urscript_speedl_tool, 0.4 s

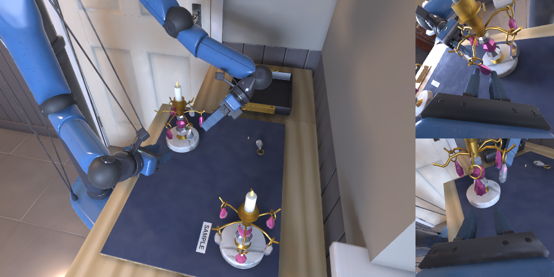R -141 611 557, 44 50 74, 86 0 -51, 38. L -8 582 643, -75 54 -39, 1 59 81, 24. Base. Camera 668, 0 71 71, 100 0 0

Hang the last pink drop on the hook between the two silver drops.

speedl(in_tool([0.000, 0.000, 0.000, 0.00, 0.00, 0.00]), a=5) # right
rq_move(151) # right
speedl(in_tool([0.000, 0.002, 0.001, -0.01, 0.01, -0.02]), a=5) # left
rq_move(157) # left
set_base([0.000, 0.000, 0.000])
